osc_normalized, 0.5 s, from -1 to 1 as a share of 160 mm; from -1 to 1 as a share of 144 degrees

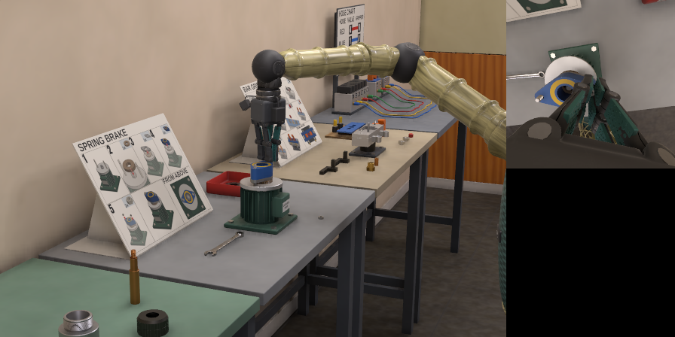R 779 -192 179, 0 0 -100, -62 -78 0, 6. Camera 414 1890 680, 18 -95 -25, -98 -19 0

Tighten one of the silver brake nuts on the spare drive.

[0.001, -0.007, -0.007, 0.004, -0.001, -0.400, 1.00]
